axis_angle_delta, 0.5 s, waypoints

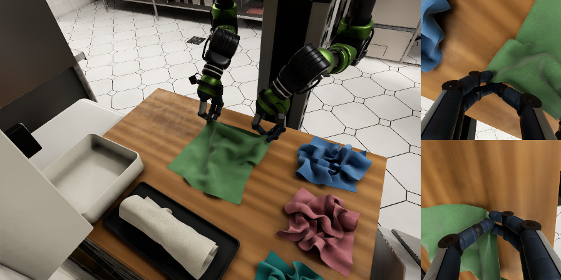R 438 -95 52, 11 0 -99, -98 14 -11, 0, tips 0 -5 142, 12 5 144, -12 6 144. L 437 102 53, 14 0 -99, 46 -88 7, 0, tips 0 2 141, 12 -5 145, -12 -2 143. Base. Camera 960 251 600, -57 -39 -72, -50 87 -7

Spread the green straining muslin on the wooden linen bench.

right position: -5.2 0.0 -3.2; rotation: 0.00 1.00 0.00 5.4; thumb: 0.0 1.8 -1.0; index: 0.0 -1.4 -0.7; middle: 0.0 -1.4 -0.7
left position: -5.2 0.0 -3.2; rotation: -0.02 1.00 0.05 7.1; thumb: 0.0 -1.5 -0.9; index: 0.0 1.7 -0.9; middle: 0.0 1.1 -0.6
base: 0.0 0.0 0.0
